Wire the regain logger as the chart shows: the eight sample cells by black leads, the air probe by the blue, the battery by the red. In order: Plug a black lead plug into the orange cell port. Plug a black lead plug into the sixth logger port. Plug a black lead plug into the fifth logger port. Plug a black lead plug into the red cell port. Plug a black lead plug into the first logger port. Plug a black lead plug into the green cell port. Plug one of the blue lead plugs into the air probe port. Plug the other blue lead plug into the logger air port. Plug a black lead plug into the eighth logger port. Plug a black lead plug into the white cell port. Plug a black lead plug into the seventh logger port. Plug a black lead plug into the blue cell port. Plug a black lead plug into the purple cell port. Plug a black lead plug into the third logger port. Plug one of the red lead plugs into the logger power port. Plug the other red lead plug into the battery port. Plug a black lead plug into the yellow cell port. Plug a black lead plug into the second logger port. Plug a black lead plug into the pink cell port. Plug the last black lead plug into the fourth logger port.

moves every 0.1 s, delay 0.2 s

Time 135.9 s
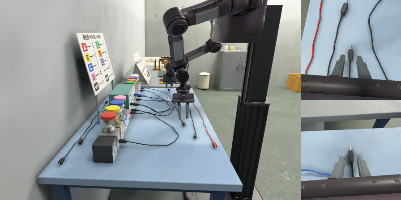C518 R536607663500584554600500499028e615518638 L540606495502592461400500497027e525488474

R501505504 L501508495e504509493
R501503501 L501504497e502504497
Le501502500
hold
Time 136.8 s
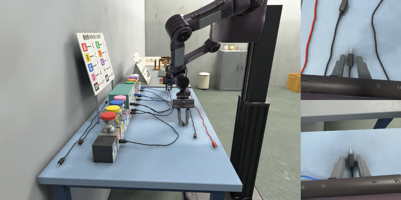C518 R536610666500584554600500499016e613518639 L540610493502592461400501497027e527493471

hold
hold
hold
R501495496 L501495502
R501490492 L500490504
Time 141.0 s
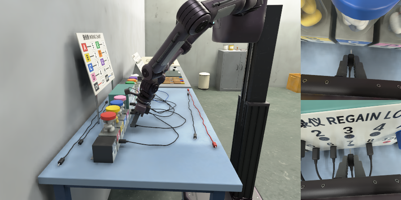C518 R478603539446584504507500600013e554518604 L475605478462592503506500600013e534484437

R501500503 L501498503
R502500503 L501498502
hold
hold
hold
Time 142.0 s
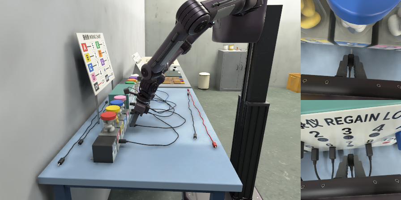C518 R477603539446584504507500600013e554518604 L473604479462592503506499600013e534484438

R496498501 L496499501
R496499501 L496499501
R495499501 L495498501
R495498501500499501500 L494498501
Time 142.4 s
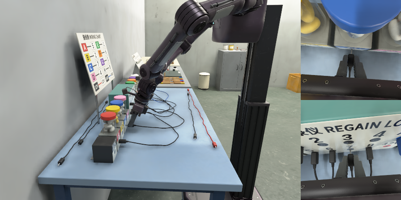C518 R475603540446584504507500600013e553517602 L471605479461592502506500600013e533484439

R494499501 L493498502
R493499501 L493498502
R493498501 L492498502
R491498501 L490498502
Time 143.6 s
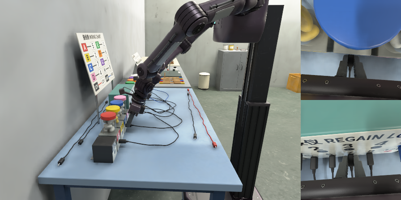C518 R473603540446584504506499600013e552517600 L469605479462593502507501600013e532485441

R503498500 L502498501
R504498500 L503498501
hold
hold
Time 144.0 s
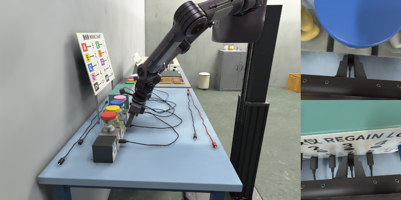C518 R473603540446584504506500600013e552517602 L469605479461592502506501600013e533485440

hold
R502498501
hold
hold
hold
R502498501
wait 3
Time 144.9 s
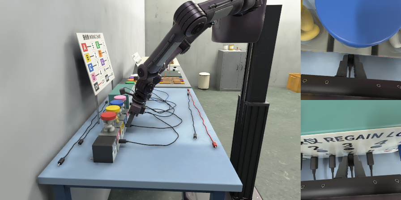C518 R473603540446584504506500600013e552517602 L469605479461592502506500600013e533485440

hold
R502499501500500500515 L503498501500500500514
R502499501500500500512 L503498501500500500512
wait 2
L502498500
hold
R502497500 L501497500
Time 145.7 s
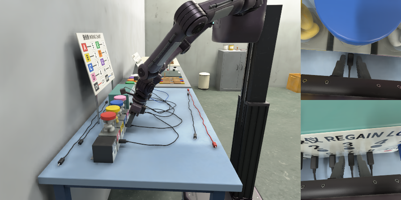C518 R473603540446584504506500600027e552517602 L469604479461592502506500600025e533485440

R506492500 L504492500
R512487502500501500500 L508486500500499500500
R519482504500503500500 L514480500500498500503
R526482509500506500503 L519480499500495500500
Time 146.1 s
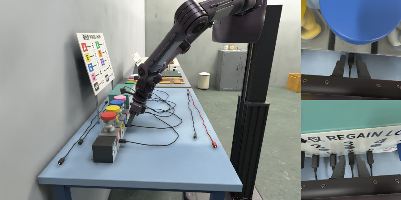C518 R475601540446584504506500600025e553517604 L470602479461592502506500600025e534482437

R531487515500510500500 L522484499500491501500
R534493520500514500500 L525491498500488501500
R536497523500516500500 L526496497500486501503
R537499526500517500503 L527499496499484501500
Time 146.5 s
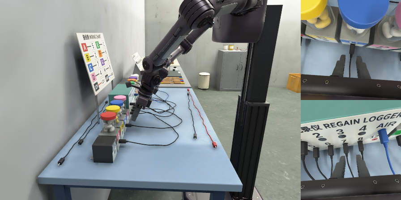C518 R487595544447584510518500598025e560519613 L479595478460592498496500600027e537479431

R536500528500518500500 L528500496499484500500
R536501530500518500500 L528500497500484500500
R535501531500518500500 L529500497500484501500e502506500
R534500532501518500500 L529499497499484501500
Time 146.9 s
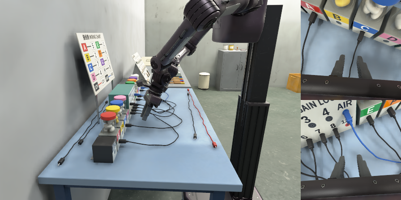C518 R503594556451584523544500590028e569522621 L490595476461591488472500596028e540482428

R533500533501518500500 L529500496499484501500
R532501533500518500500 L528500496499484501500
R532501534500518500500 L528500496499484500500
R533500534501518500500 L529500497499484500500
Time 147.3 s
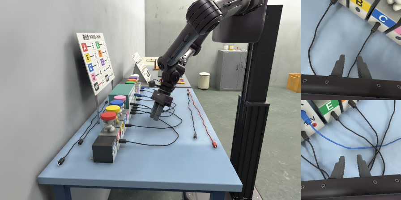C518 R518595570460584536567500575028e580522628 L503595474463591478449500586028e542486428

R532500533501518500500 L529499497499484501500
R532501533500518500500 L529499497499484501500
R533501533500518500500 L529500497499484501500e499512508
R533500533501517500500 L529500497499484501500e497511510
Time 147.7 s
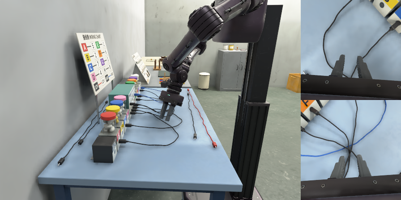C518 R532595585471584546585500553028e591520635 L516595472469590469429500571028e543492430

R533500533501517500500 L529500496499484500500e494507512
R532500533500518500500 L529500496499484500500e492504513
R533500532500518500500 L529499497499484500500e487498516
R533500532500518500500 L530499497499484500500e482492520
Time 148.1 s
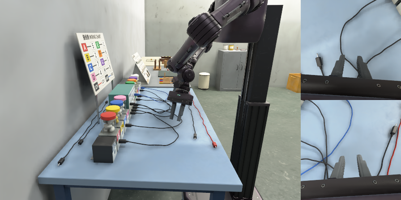C518 R546595599485584552596500528028e604516641 L528595470477589462414500552028e541495434

R533500532501518500500 L529499497499484501500e482491521
R531500529501516500500 L527500496499484500500e487494518
R527500525501514500500 L524500496499486500500e491496513
R521500519500511500500 L519499497499489500500e494498509
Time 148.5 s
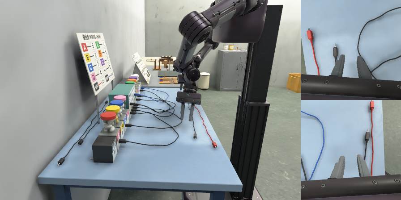C518 R561595614500584554600500501028e618511644 L541595469486589456404500530028e534492442

R514500512500507500500 L513500498499493500500e496499507
R508499507501504500500 L507500499500497500500e497498504
R503499503
hold
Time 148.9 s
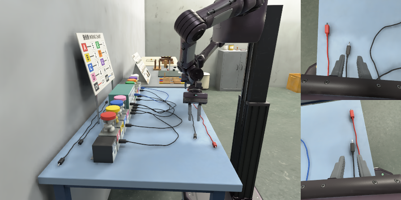C518 R569595621508584554599500486028e626509643 L548595468492588453401500515028e532491445

hold
hold
hold
hold
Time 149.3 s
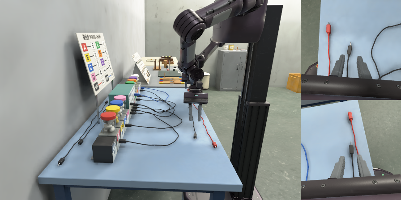C518 R569595622508584554599500486028e626509644 L548595468493588454401500515028e532491445

R501500498 L502500498
R501500497
L501500499
hold
hold
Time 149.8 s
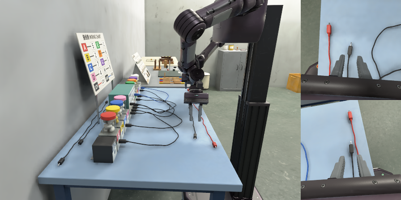C518 R569595621508584554599500486028e625509644 L548595468493588454401500515028e533491445

R502502505500500500491 L501504499498501500500
R504504511 L502509497496503500500e495505516
R505509520 L503514494495505501500e493505522
R505513526500500501500 L502516494495506502500e496509521
R505516525 L501514494496504501500
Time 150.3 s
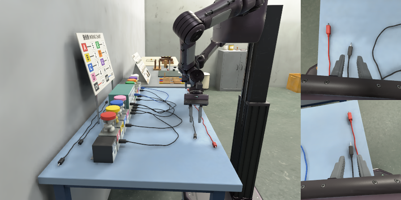C518 R570597625508584554599500486028e629508643 L549598467491586450402500518028e531493451

R504517521 L501510494
R503517516500499500500 L500508494
R503516511e505508490 L500507494
R501512503 L499507494
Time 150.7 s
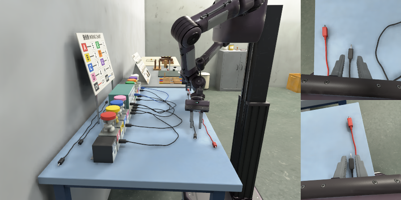C518 R572605636508584554599500486019e634509639 L549603465488584447403500523028e531496454

R500506496 L500507494e505505494
R499502490 L500508494e505505494
R499500487 L499508494e503503497
R499499488 L500507495
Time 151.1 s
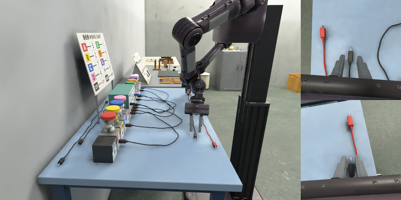C518 R572610636508584554599500486019e633511638 L548607462488584447403500523028e533498452

R500499491 L500506495
L500503497
hold
hold
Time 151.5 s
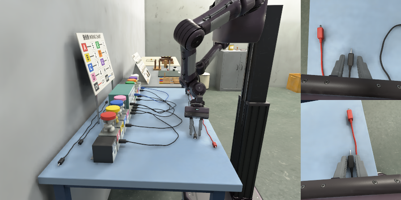C518 R571609632507584554599500486019e630512639 L548610460488584447403500523028e534498451

R501500499500500500481 L501500500500500500472
hold
hold
hold
hold
